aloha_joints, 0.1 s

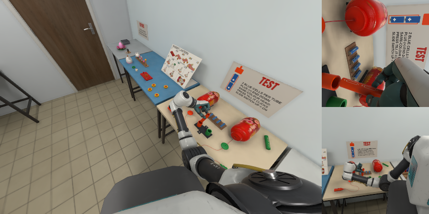R joints 24 2 77 -59 -104 25, 416 -391 131, -61 -43 -67, 56 -83 2, 6, tips 16 33 124, 15 64 125, 6 45 63, -10 43 56, -22 41 51. Torso joints 391. Base. Camera 75 -20 691, 64 -14 -76, -21 -98 0
[0.424, 0.028, 1.350, -1.023, -1.808, 0.435, 0.06, 0.016, 0.033, 0.124, 0.015, 0.064, 0.125, 0.006, 0.045, 0.063, -0.010, 0.043, 0.056, -0.022, 0.041, 0.051, 0.391, 0.000, 0.000, 0.000]

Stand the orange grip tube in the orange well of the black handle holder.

[0.420, 0.020, 1.346, -1.029, -1.807, 0.420, 0.00, 0.017, 0.041, 0.122, 0.016, 0.056, 0.123, 0.006, 0.045, 0.063, -0.010, 0.043, 0.056, -0.021, 0.041, 0.051, 0.391, 0.000, 0.000, 0.000]
